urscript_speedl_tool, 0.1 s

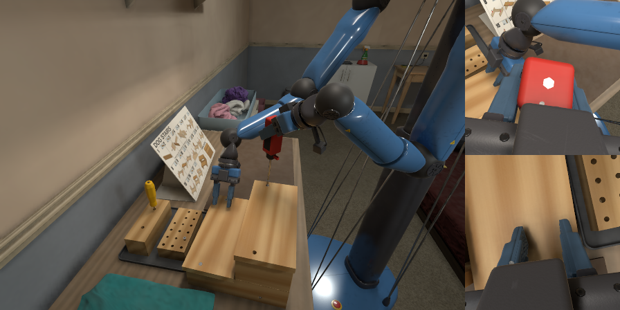R -36 565 614, -14 84 -52, -97 0 25, 40. L 111 299 621, -45 62 64, 82 1 57, 46. Base. Camera 681, 0 52 85, 100 0 0

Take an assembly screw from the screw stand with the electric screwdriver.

speedl(in_tool([0.000, 0.000, 0.000, 0.00, 0.00, 0.00]), a=5) # right
rq_move(146) # right
speedl(in_tool([-0.008, -0.005, 0.006, 0.00, 0.00, 0.00]), a=5) # left
rq_move(157) # left
set_base([0.000, 0.000, 0.00])
